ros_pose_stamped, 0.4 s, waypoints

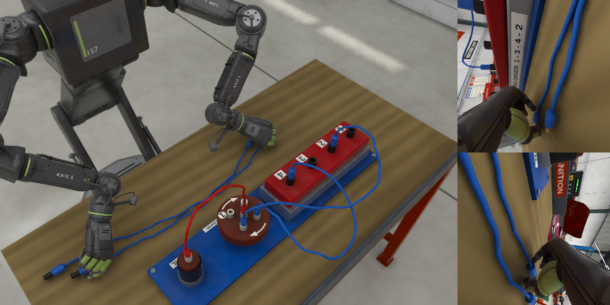R 498 -371 12, -11 -70 -70, 99 -14 -1, 19, tips 15 23 124, 15 70 125, 6 43 74, -10 40 66, -21 39 60. L 481 305 12, -15 69 -71, -98 -22 0, 16, tips 14 -25 124, 15 -69 125, 6 -43 74, -10 -40 66, -22 -39 59. Base. Camera 1084 -411 1004, -49 44 -76, 67 75 0
right_pose: {position: {x: 0.4975, y: -0.3714, z: 0.0124}, orientation: {x: 0.694, y: 0.607, z: -0.296, w: 0.249}}
right_gripper: {position: 0.0191}
right_thumb: {thumb_x: 0.0149, thumb_y: 0.0226, thumb_z: 0.1241}
right_index: {index_x: 0.0149, index_y: 0.0699, index_z: 0.1249}
right_middle: {middle_x: 0.0061, middle_y: 0.0433, middle_z: 0.0738}
right_ring: {ring_x: -0.0096, ring_y: 0.0401, ring_z: 0.0664}
right_little: {little_x: -0.0214, little_y: 0.0390, little_z: 0.0598}
left_pose: {position: {x: 0.4805, y: 0.3054, z: 0.0117}, orientation: {x: -0.721, y: 0.577, z: 0.299, w: 0.241}}
left_gripper: {position: 0.0156}
left_thumb: {thumb_x: 0.0137, thumb_y: -0.0253, thumb_z: 0.1240}
left_index: {index_x: 0.0146, index_y: -0.0685, index_z: 0.1250}
left_middle: {middle_x: 0.0062, middle_y: -0.0432, middle_z: 0.0739}
left_ring: {ring_x: -0.0099, ring_y: -0.0401, ring_z: 0.0663}
left_little: {little_x: -0.0217, little_y: -0.0388, little_z: 0.0592}
base: {forward: 0.0000, left: 0.0000, turn_left: 0.000}

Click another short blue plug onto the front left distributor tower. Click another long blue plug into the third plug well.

right_pose: {position: {x: 0.4979, y: -0.3710, z: 0.0148}, orientation: {x: 0.694, y: 0.608, z: -0.297, w: 0.246}}
right_gripper: {position: 0.0112}
right_thumb: {thumb_x: 0.0149, thumb_y: 0.0291, thumb_z: 0.1241}
right_index: {index_x: 0.0148, index_y: 0.0658, index_z: 0.1250}
right_middle: {middle_x: 0.0066, middle_y: 0.0430, middle_z: 0.0737}
right_ring: {ring_x: -0.0096, ring_y: 0.0401, ring_z: 0.0659}
right_little: {little_x: -0.0211, little_y: 0.0391, little_z: 0.0593}
left_pose: {position: {x: 0.4800, y: 0.3053, z: 0.0127}, orientation: {x: -0.719, y: 0.580, z: 0.300, w: 0.237}}
left_gripper: {position: 0.0082}
left_thumb: {thumb_x: 0.0149, thumb_y: -0.0310, thumb_z: 0.1242}
left_index: {index_x: 0.0156, index_y: -0.0631, index_z: 0.1253}
left_middle: {middle_x: 0.0060, middle_y: -0.0432, middle_z: 0.0734}
left_ring: {ring_x: -0.0099, ring_y: -0.0401, ring_z: 0.0657}
left_little: {little_x: -0.0212, little_y: -0.0391, little_z: 0.0593}
base: {forward: 0.0001, left: 0.0001, turn_left: 0.000}
